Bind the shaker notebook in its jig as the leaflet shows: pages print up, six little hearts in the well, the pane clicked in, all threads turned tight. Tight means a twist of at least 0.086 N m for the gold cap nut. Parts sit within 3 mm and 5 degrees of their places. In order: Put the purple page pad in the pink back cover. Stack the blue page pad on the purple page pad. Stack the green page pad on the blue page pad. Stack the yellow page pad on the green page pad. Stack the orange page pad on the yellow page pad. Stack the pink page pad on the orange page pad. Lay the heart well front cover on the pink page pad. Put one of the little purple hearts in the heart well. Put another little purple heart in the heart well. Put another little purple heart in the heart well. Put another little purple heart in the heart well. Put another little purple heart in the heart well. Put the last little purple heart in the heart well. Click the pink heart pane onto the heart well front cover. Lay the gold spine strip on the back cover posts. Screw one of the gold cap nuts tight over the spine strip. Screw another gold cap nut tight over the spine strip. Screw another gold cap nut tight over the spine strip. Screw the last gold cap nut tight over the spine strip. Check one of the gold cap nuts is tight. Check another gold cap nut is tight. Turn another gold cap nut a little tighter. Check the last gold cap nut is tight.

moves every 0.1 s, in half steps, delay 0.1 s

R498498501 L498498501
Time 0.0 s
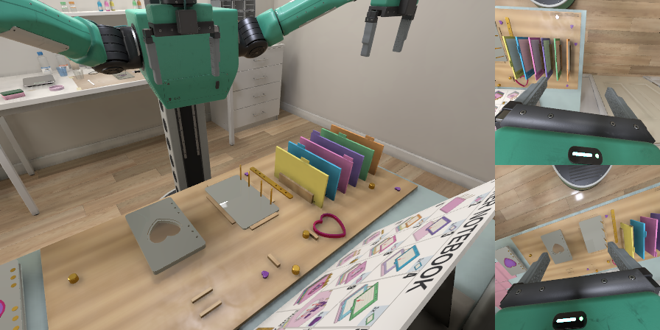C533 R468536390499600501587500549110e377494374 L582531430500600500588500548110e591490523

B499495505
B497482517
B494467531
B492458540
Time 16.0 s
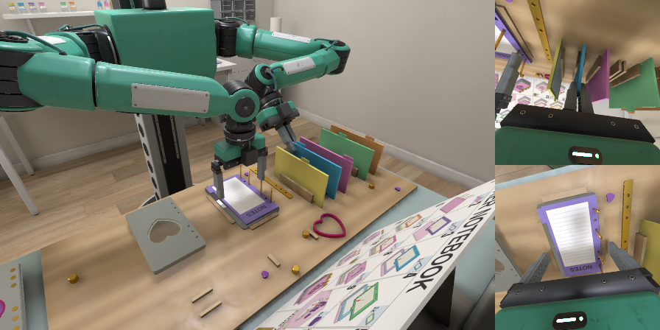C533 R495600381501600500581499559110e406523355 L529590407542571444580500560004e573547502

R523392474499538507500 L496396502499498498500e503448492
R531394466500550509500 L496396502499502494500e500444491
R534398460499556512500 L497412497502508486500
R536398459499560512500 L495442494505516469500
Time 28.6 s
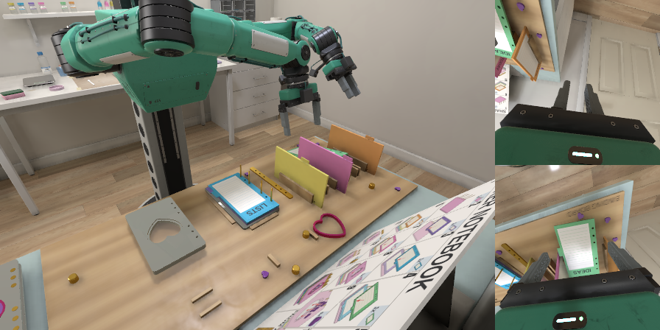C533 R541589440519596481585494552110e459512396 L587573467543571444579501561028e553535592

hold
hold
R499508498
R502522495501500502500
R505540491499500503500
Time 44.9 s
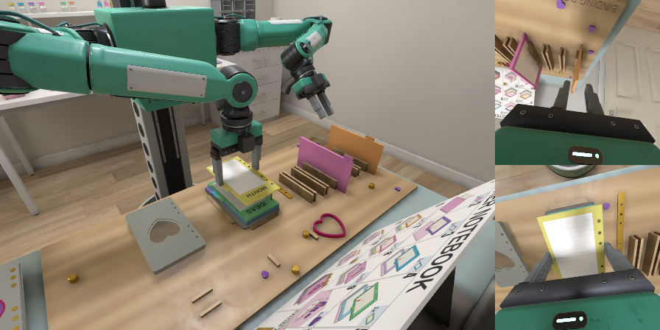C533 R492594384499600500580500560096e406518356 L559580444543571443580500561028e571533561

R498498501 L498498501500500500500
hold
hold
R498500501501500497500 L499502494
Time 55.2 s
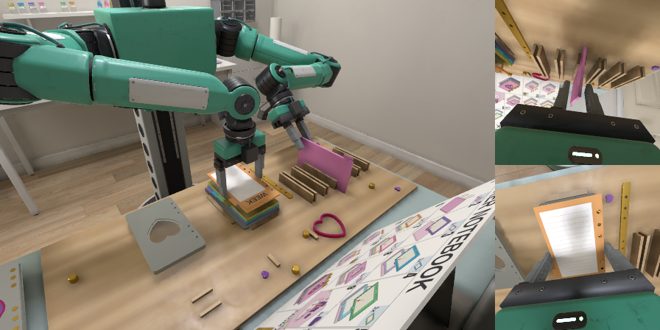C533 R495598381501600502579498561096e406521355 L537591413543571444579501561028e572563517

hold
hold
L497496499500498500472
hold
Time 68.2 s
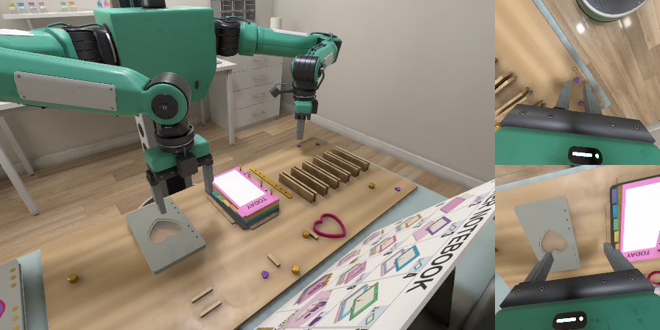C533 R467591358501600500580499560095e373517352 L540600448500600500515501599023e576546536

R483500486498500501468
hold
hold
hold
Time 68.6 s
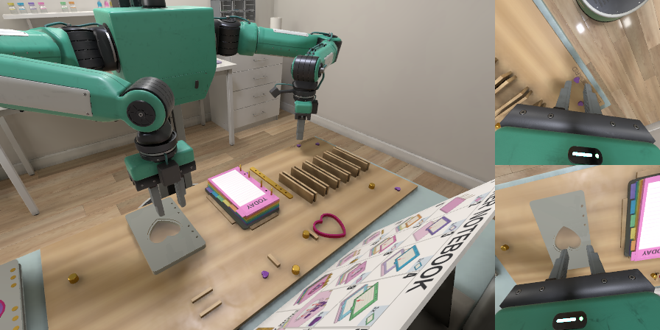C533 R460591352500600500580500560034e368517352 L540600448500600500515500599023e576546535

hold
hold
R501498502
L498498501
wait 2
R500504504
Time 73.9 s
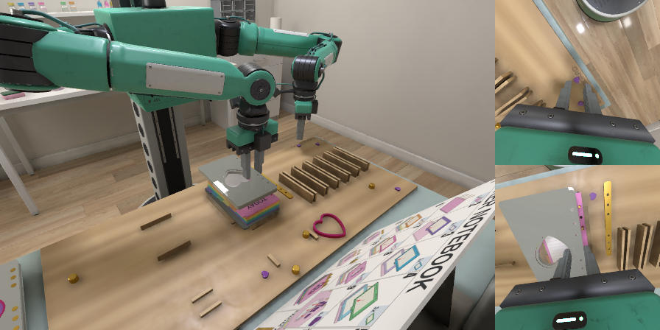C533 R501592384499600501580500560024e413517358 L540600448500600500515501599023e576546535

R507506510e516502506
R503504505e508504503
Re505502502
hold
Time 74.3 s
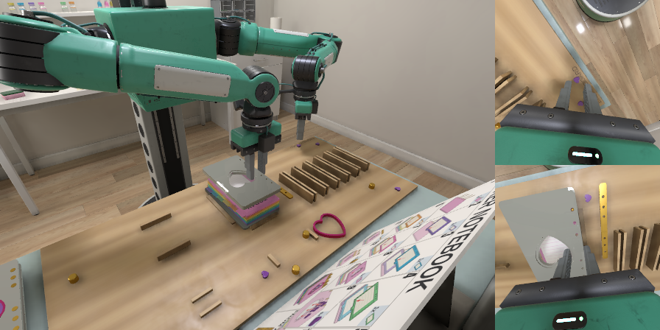C533 R503594386500600501579500561024e416518359 L540600448500600500515501599023e576546535

hold
hold
R496498500
R496502500500498500500
R496506500
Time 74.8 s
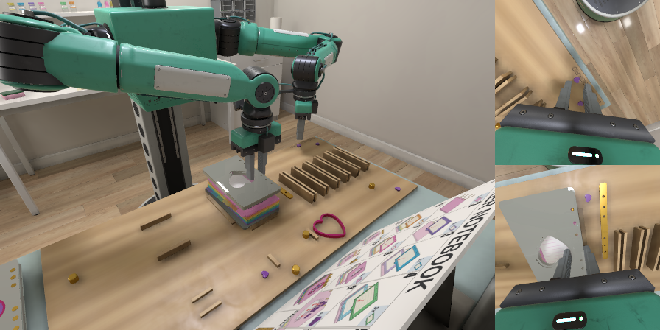C533 R503594385500600501579500561024e416518359 L540600448500600499515501599023e576546535

R496508500
R498508501
R498510501
R498508501
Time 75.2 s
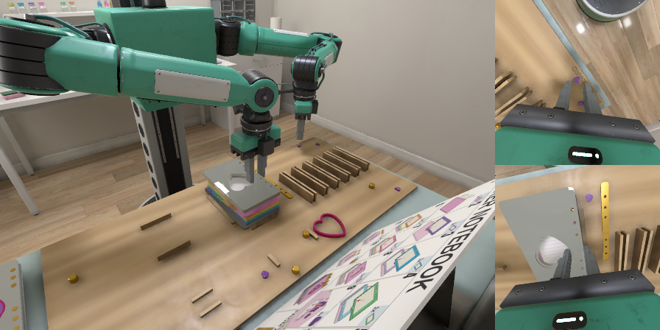C533 R503597385500600501579500562024e416519359 L540600448500600499515501599023e576546535

R496504500
R496504500
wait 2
R497502497
R496500495
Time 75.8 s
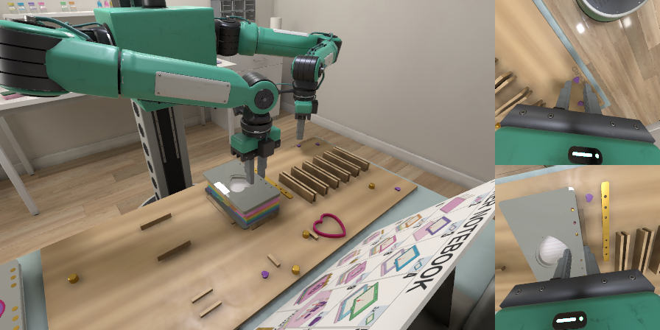C533 R503597385500600501579499562024e416519359 L540600448500600499515501599023e576546535

R495500498
R496500502
R497500503
R498500505
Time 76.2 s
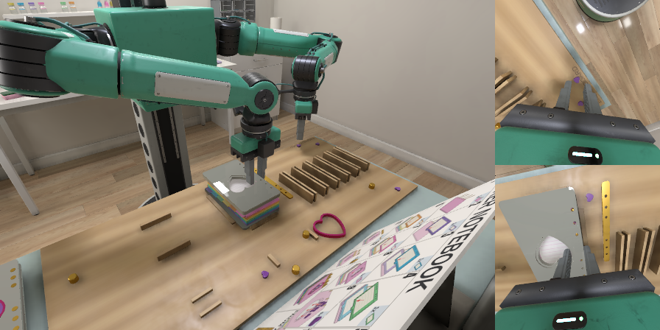C533 R503597385500600501579500562024e416520359 L540600448500600500515501599023e576546535

R500500504
R500500500
hold
R493496499
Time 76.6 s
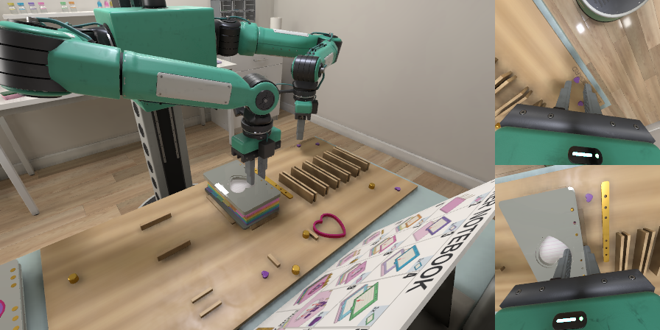C533 R504598385500600501579500562024e416520359 L540600448500600499515501599023e576546535

R491496500
R491496500
R496498500
R498500501
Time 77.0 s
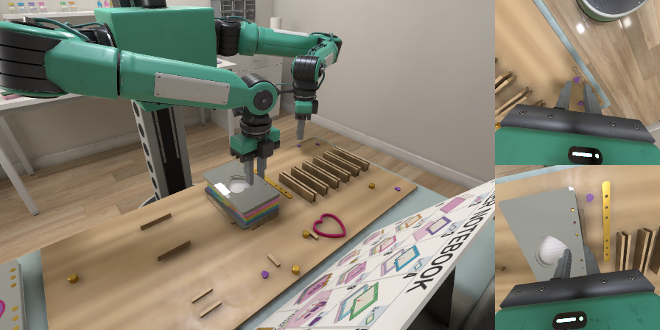C533 R503598385500600501579499562024e415520359 L540600448500600500515501599023e576546535

hold
hold
hold
R498498501 L497508499
R498502501 L499520498502502499500
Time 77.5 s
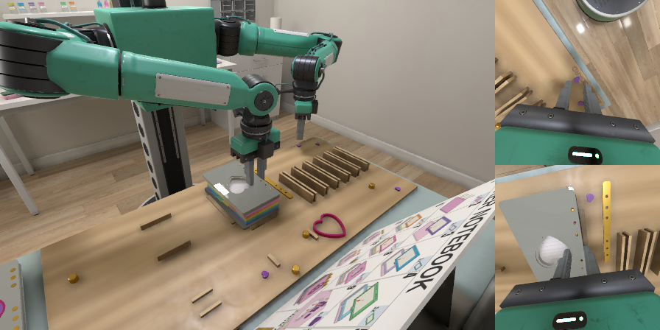C533 R503598385500600501579500562024e416520359 L540600448500600499515501599023e576546535

R498504501 L499530498
R497504499 L499536498500502500500
R496504500 L497528499499502498500
R496502502500500500510 L498516501
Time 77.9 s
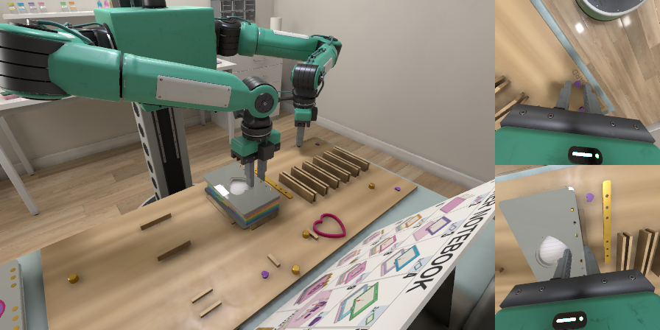C533 R503599385500600501579500562024e416521359 L540607448500600500517500599023e576548535

R496500502
hold
hold
R497496499 L498500501500500500477
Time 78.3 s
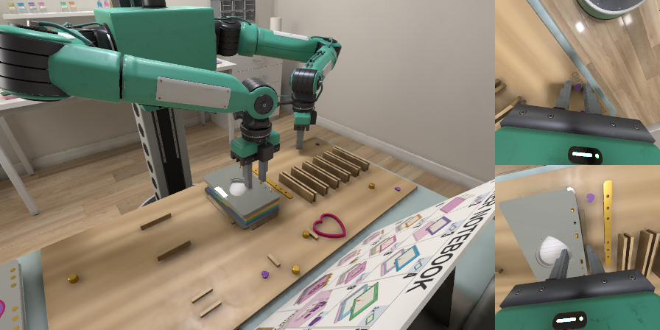C533 R503600385500600501579500562034e416521359 L540609448500600500517500599023e576549535

R497482499
R497466495500504500500
R499456474500516500500
R501456449500532500500 L497498499
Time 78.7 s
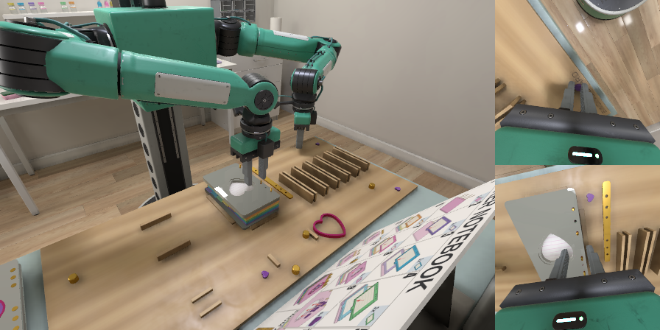C533 R503596385499600501579500561034e416519359 L540609448500600500517500599012e576549535

R502470418499552498500 L494486496500504500500
R501490394499564498489 L490474487500512500500
R499504384500570500500e497510497 L478462466500532500500
R500512385500572500500e507510501 L464458442500554500500
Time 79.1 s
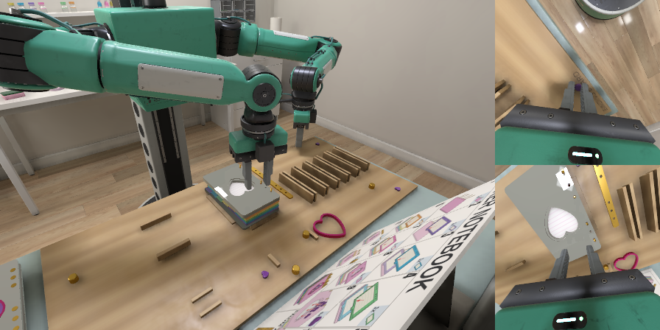C533 R504590368500600501596500528034e412518358 L539606447500600500521500598012e576549533

R502518385497572499500 L450464422502574499500
R503522386497570499500 L443472410500588500500e489492382
R501524392497568499500 L439474402500592500500e485486381
R499524408497560499500 L439474402500592500500
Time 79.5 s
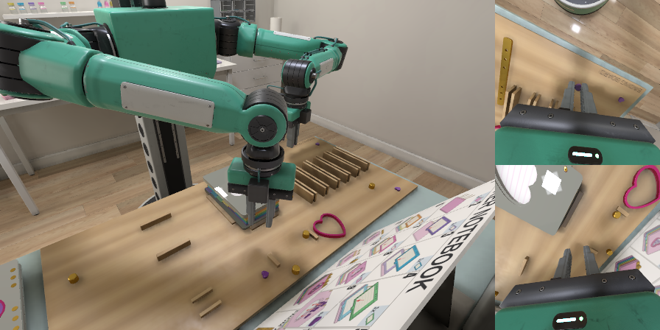C533 R505594345500600501598500480023e414521358 L531600433500600500562500579012e575547512

R500520438499540498500 L438474403500594500500
R500514467499522498500 L440474404498594501500
R499506489 L441476406498592501500
R497500499498502501500 L440478404498594501500
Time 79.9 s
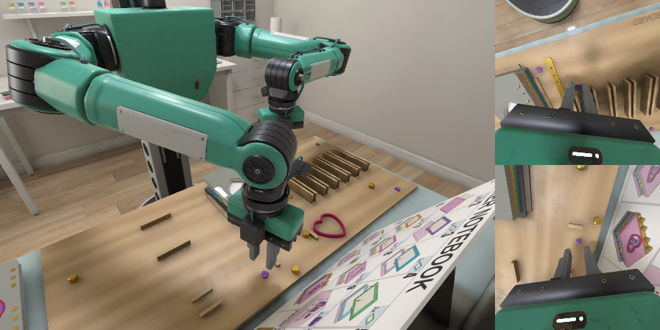C533 R506599327500600501583500444023e419526360 L517594409500600501600500510012e568544487

L438484405497594499500e441486402
L442492408497590499500e439488411
L450504420498578501500e444492427
L462516438498560501500e452504445
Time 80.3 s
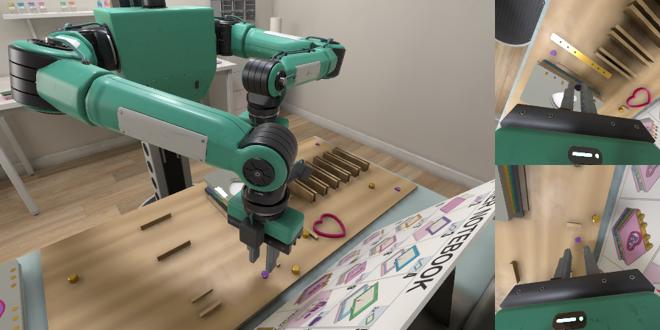C533 R506599326500600500582500443023e419526360 L503590387500600500582500442012e556541465

L480518465497534499500
L492516488497514499500
hold
hold
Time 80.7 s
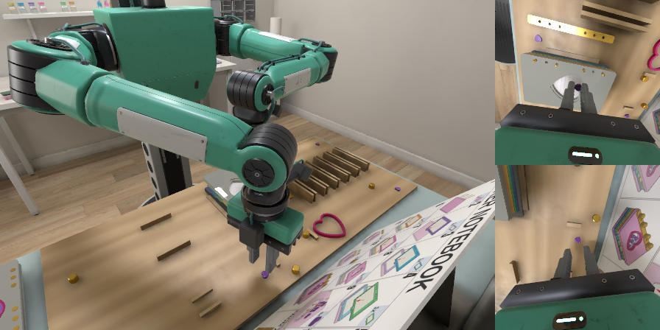C533 R506600326500600500582500443023e419526360 L498594378500600500561500421012e549542458

R499498503 L501498502500500500500
hold
hold
hold
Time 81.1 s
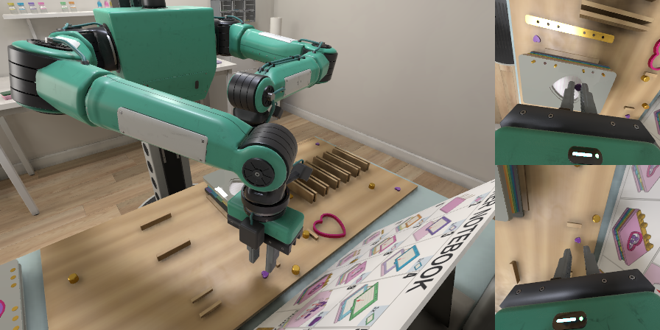C533 R506600326500600500582500443023e419526360 L498594378500600500561500420012e549542458

R502498504 L500498504
R503498505
hold
L501498502
hold
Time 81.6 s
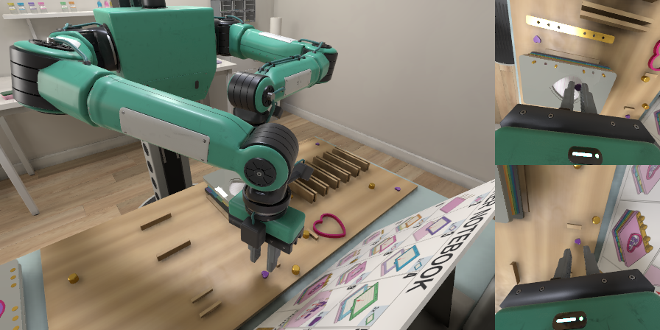C533 R506600327500600500582500443023e420526360 L498594378500600500561500420012e549542458

hold
L500502504
L498504505500502500500
L496508506502502499500
L496510506502502499500
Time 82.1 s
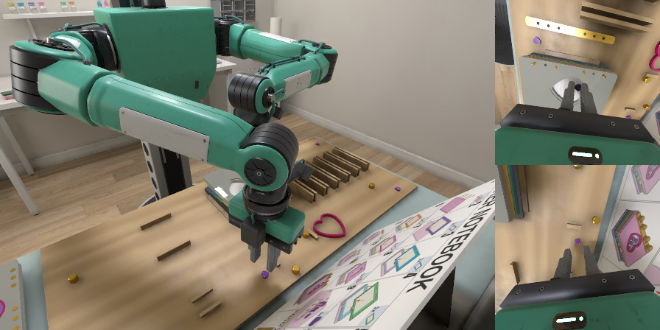C533 R506600327500600500582500443023e420526360 L498595379500600500560500420012e549543458

L498510505
L499506503
L499502503
L499500503500500500510
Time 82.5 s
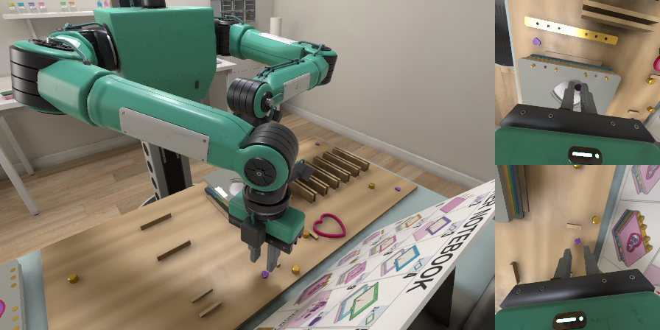C533 R506600327500600500582500443023e420526360 L498597379500600501559500420012e549544458

L499498503500500500507
L499496503
L500486504
L500476509
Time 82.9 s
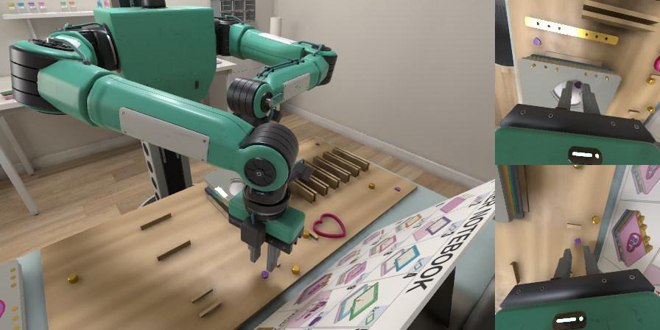C533 R506600327500600500582500443023e420526360 L498597379500600501559501420019e549544458

L497466526500496500500
L496464548498492501500
L494476573498490501500
L494492591500488500504e541500551
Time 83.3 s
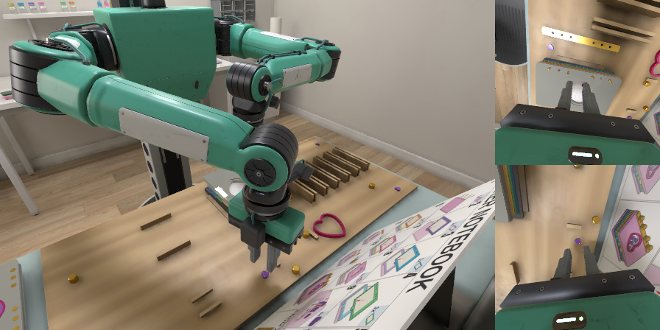C533 R506600327500600500582500443023e420526360 L497591385500600500562500421019e552541461

L494506587500488500500
L495518571500490500500
L496532544
L497538521
